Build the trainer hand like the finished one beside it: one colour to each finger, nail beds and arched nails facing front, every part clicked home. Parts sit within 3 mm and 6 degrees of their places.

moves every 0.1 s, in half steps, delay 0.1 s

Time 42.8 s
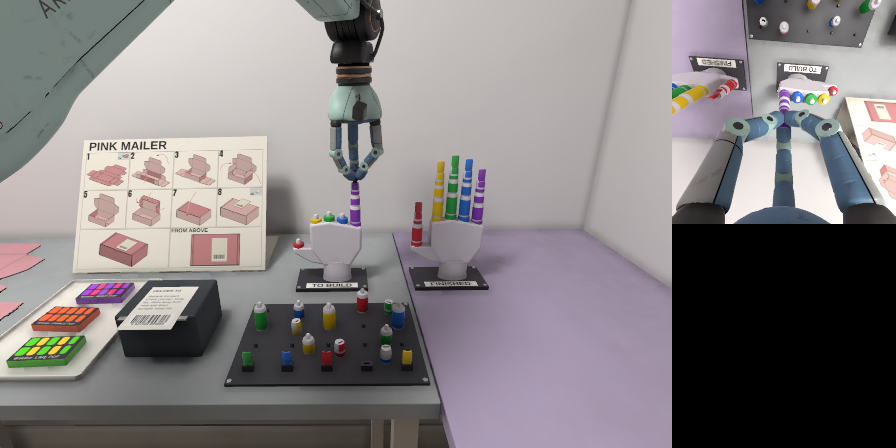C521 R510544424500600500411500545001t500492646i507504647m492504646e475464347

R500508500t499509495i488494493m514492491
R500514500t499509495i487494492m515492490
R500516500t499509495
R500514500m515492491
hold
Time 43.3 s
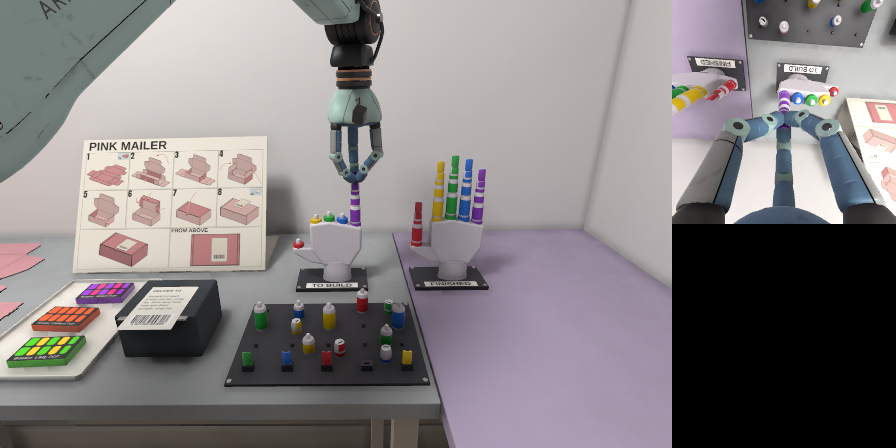C521 R510546424500600500411500545000t500492646i507504646m492504646e475464347

Rt499509496
hold
hold
R500506500
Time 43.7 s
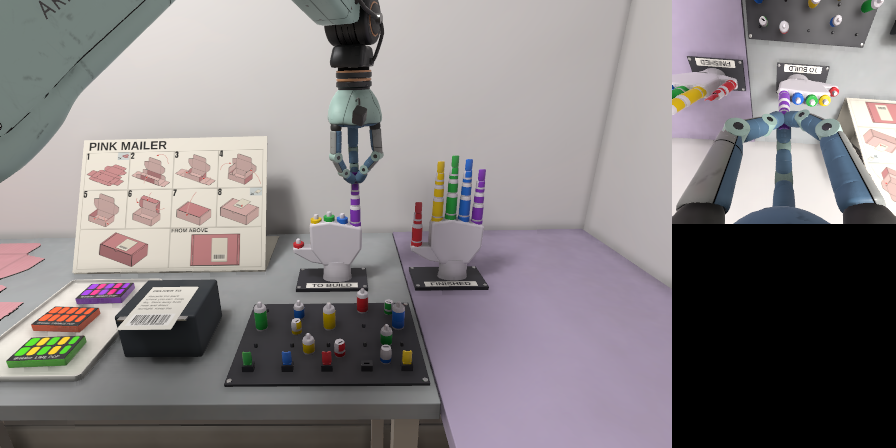C521 R510546424500600500411500545000t500492646i507504646m492504646e475464347

R500502500
R499500502
hold
R500500500
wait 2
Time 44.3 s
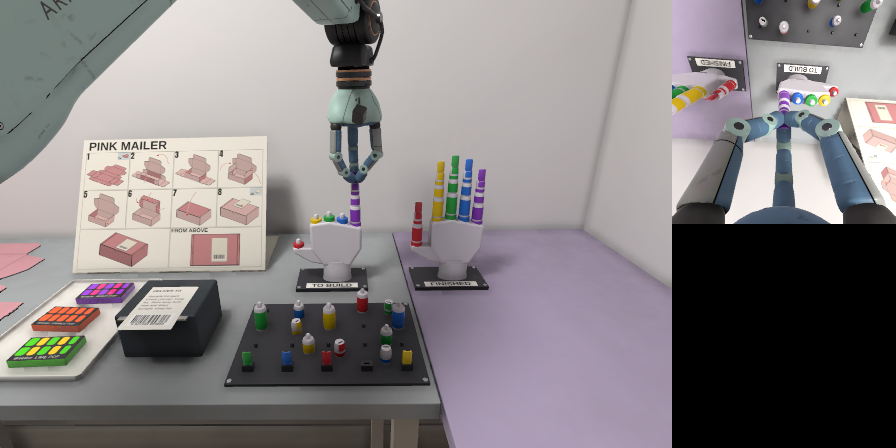C521 R510545424500600500411500545002t500491646i507504647m492505647e475464347

Rt500504498i494497497m508496496
Rt500499500i499500500m501500500
Rt500498500i502501500m498501500
Rt500496500i503502500m496502500
Rt500490500i509506499m491505499
Rt500486500i512507499m488507499
Rt500490500i510506500m491505500
